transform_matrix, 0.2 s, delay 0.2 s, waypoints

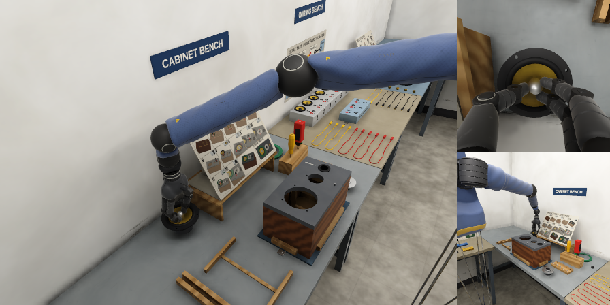R 996 28 98, 1 0 -100, 20 98 0, 15, tips 0 -20 176, 15 21 178, -15 15 177. Base. Camera 437 629 890, 40 -73 -56, -90 -44 -6
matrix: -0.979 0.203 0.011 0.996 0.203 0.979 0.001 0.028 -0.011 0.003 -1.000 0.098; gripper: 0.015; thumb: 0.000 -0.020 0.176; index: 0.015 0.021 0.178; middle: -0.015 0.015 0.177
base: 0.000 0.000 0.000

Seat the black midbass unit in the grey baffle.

matrix: -0.979 0.205 0.009 0.934 0.205 0.979 0.010 0.027 -0.007 0.012 -1.000 0.178; gripper: 0.000; thumb: 0.000 0.008 0.161; index: 0.015 -0.004 0.167; middle: -0.015 -0.006 0.167
